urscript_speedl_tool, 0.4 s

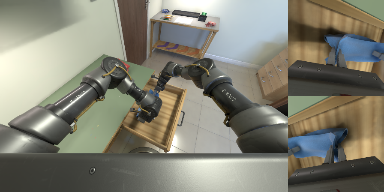R 84 663 489, -39 90 -19, 33 33 89, 12. L -4 663 308, -9 90 42, 50 -32 81, 7. Base. Head 0 54. Camera 1384, 0 81 58, 100 0 0

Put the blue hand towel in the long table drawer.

speedl(in_tool([-0.013, 0.026, 0.068, 0.00, -0.03, 0.01]), a=5) # right
rq_move(239) # right
speedl(in_tool([-0.012, -0.026, 0.069, -0.02, -0.03, -0.01]), a=5) # left
rq_move(244) # left
set_base([0.000, 0.000, 0.000])
set_head([0.00, 0.00])
